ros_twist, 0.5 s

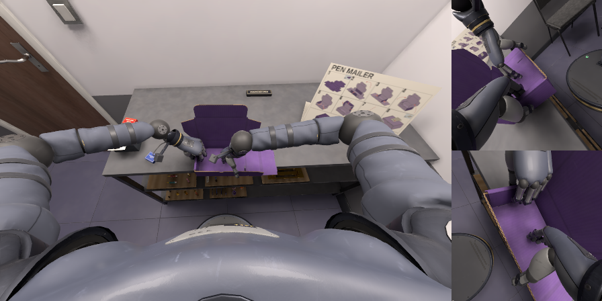R 378 -38 839, -36 -15 -92, 81 44 -39, 95, tips 15 -6 124, 21 103 125, 4 104 125, -12 104 122, -28 102 103. L 431 113 836, 1 -3 -100, 15 99 -3, 3, tips 16 -39 123, 20 -58 124, 4 -57 123, -12 -55 121, -27 -56 109. Base. Head -3 60. Camera 111 -3 1460, 50 -3 -87, -5 -100 0

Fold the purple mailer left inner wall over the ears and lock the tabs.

right_twist: {linear: {x: 0.000, y: 0.000, z: 0.000}, angular: {x: 0.00, y: 0.00, z: 0.00}}
right_gripper: {position: 0.096}
right_thumb: {thumb_x: 0.000, thumb_y: 0.000, thumb_z: 0.000}
right_index: {index_x: 0.000, index_y: 0.000, index_z: 0.000}
right_middle: {middle_x: 0.000, middle_y: 0.000, middle_z: 0.000}
right_ring: {ring_x: 0.000, ring_y: 0.000, ring_z: 0.000}
right_little: {little_x: 0.000, little_y: 0.000, little_z: 0.000}
left_twist: {linear: {x: -0.003, y: -0.001, z: 0.026}, angular: {x: 0.01, y: -0.01, z: 0.01}}
left_gripper: {position: 0.011}
left_thumb: {thumb_x: -0.007, thumb_y: 0.069, thumb_z: 0.031}
left_index: {index_x: 0.001, index_y: -0.042, index_z: 0.014}
left_middle: {middle_x: -0.001, middle_y: -0.023, middle_z: 0.007}
left_ring: {ring_x: -0.001, ring_y: -0.019, ring_z: 0.003}
left_little: {little_x: 0.000, little_y: -0.010, little_z: 0.000}
cmd_vel: {linear: {x: 0.000, y: 0.000}, angular: {z: 0.000}}
head: {pan: 0.00, tilt: 0.00}
